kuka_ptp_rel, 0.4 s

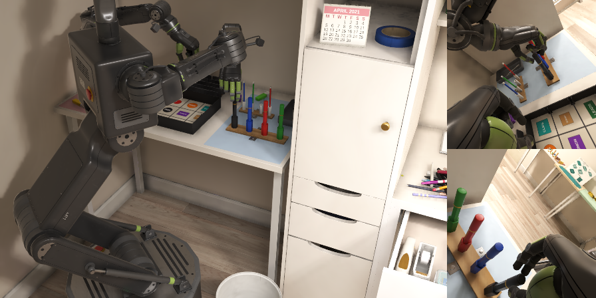R joints 97 -12 -109 53 -70 115 3, 457 15 140, 0 0 -100, -52 -86 0, 22, tips 15 28 124, 24 66 125, 6 65 125, -10 39 65, -22 40 58. L joints 56 75 -45 132 86 -67 10, 376 222 193, 0 -1 -100, -71 70 -1, 7, tips 15 -31 125, 15 -63 125, 6 -43 75, -10 -40 66, -22 -39 60. Torso joints 353. Base. Camera -402 -1419 1006, 41 73 -55, 87 -49 0

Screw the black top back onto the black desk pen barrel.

R: PTP_REL {A1 -0.25, A2 8.40, A3 6.58, A4 28.15, A5 -28.07, A6 -3.91, A7 -31.58}
R: GRIP(22.0)
L: PTP_REL {A1 0.24, A2 -0.03, A3 0.15, A4 -0.04, A5 0.28, A6 -0.26, A7 0.00}
L: GRIP(7.7)
SET_torso({t1 -1.8})
